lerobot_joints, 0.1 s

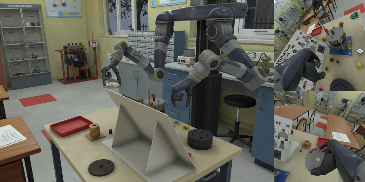R joints -19 27 28 103 9 -90 6, 534 -149 1052, 4 38 -92, 99 -10 0, 54, tips 15 1 125, 16 93 126, 7 45 63, -10 43 56, -22 41 51. L joints 85 45 -78 106 71 -81 -40, 415 270 1008, 0 0 -100, -64 76 0, 23, tips 15 -21 125, 15 -73 125, 7 -44 74, -10 -40 66, -22 -39 59. Torso joints 700. Base. Camera 1138 953 1360, -55 -79 -28, -81 58 -3
{"right_j1.pos": -19.0, "right_j2.pos": 26.8, "right_j3.pos": 28.5, "right_j4.pos": 103.4, "right_j5.pos": 8.8, "right_j6.pos": -90.2, "right_j7.pos": 5.6, "right_grip.pos": 56, "right_thumb_x.pos": 14.7, "right_thumb_y.pos": 0.5, "right_thumb_z.pos": 125.1, "right_index_x.pos": 15.6, "right_index_y.pos": 93.2, "right_index_z.pos": 126.1, "right_middle_x.pos": 6.6, "right_middle_y.pos": 45.0, "right_middle_z.pos": 63.0, "right_ring_x.pos": -10.4, "right_ring_y.pos": 43.3, "right_ring_z.pos": 56.2, "right_little_x.pos": -21.9, "right_little_y.pos": 41.4, "right_little_z.pos": 50.8, "left_j1.pos": 85.2, "left_j2.pos": 44.6, "left_j3.pos": -78.3, "left_j4.pos": 105.8, "left_j5.pos": 70.7, "left_j6.pos": -80.9, "left_j7.pos": -39.6, "left_grip.pos": 24, "left_thumb_x.pos": 14.8, "left_thumb_y.pos": -20.8, "left_thumb_z.pos": 124.8, "left_index_x.pos": 14.7, "left_index_y.pos": -73.2, "left_index_z.pos": 125.0, "left_middle_x.pos": 6.5, "left_middle_y.pos": -43.7, "left_middle_z.pos": 73.8, "left_ring_x.pos": -9.7, "left_ring_y.pos": -40.3, "left_ring_z.pos": 65.8, "left_little_x.pos": -21.6, "left_little_y.pos": -39.5, "left_little_z.pos": 59.2, "t1.pos": 699.5, "forward.pos": 0.0, "left.pos": 0.0, "turn_left.pos": 0.0}

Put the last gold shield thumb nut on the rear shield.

{"right_j1.pos": -16.6, "right_j2.pos": 22.7, "right_j3.pos": 30.1, "right_j4.pos": 103.1, "right_j5.pos": 14.1, "right_j6.pos": -88.5, "right_j7.pos": -0.2, "right_grip.pos": 40, "right_thumb_x.pos": 15.9, "right_thumb_y.pos": 27.8, "right_thumb_z.pos": 124.2, "right_index_x.pos": 16.7, "right_index_y.pos": 65.3, "right_index_z.pos": 125.1, "right_middle_x.pos": 6.6, "right_middle_y.pos": 45.0, "right_middle_z.pos": 62.9, "right_ring_x.pos": -10.8, "right_ring_y.pos": 42.6, "right_ring_z.pos": 56.9, "right_little_x.pos": -21.5, "right_little_y.pos": 41.4, "right_little_z.pos": 50.7, "left_j1.pos": 76.6, "left_j2.pos": 46.0, "left_j3.pos": -77.3, "left_j4.pos": 93.2, "left_j5.pos": 75.0, "left_j6.pos": -78.7, "left_j7.pos": -53.1, "left_grip.pos": 24, "left_thumb_x.pos": 14.8, "left_thumb_y.pos": -20.8, "left_thumb_z.pos": 124.8, "left_index_x.pos": 14.6, "left_index_y.pos": -72.9, "left_index_z.pos": 125.0, "left_middle_x.pos": 6.5, "left_middle_y.pos": -43.6, "left_middle_z.pos": 73.1, "left_ring_x.pos": -9.7, "left_ring_y.pos": -40.3, "left_ring_z.pos": 65.9, "left_little_x.pos": -21.4, "left_little_y.pos": -39.4, "left_little_z.pos": 58.9, "t1.pos": 699.6, "forward.pos": 0.0, "left.pos": -0.1, "turn_left.pos": 0.0}
